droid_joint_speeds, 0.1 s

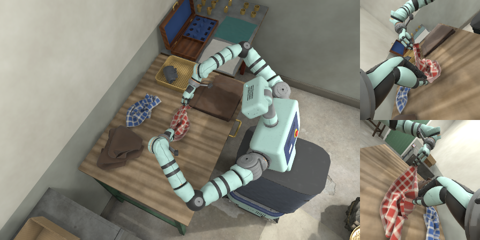R joints 128 57 -84 94 136 -46 -4, 578 42 962, 7 26 -96, 25 93 27, 0, tips 13 34 105, 18 45 106, 3 40 106. L joints 82 83 -29 93 156 -100 -10, 553 260 962, 3 -14 -99, -20 97 -14, 0, tips 13 -32 105, 18 -43 106, 4 -44 106. Torso joints 75. Base. Camera 200 730 2148, 27 -43 -86, -89 -45 -5

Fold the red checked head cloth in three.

[0.01, 0.00, 0.00, 0.01, 0.00, 0.00, 0.01, 1.00, 0.000, 0.000, 0.000, 0.000, 0.000, 0.000, 0.000, 0.000, 0.000, 0.00, 0.01, 0.00, 0.01, 0.00, 0.00, 0.00, 1.00, 0.000, 0.000, 0.000, 0.000, 0.000, 0.000, 0.000, 0.000, 0.000, 0.000, 0.000, 0.000, 0.00]
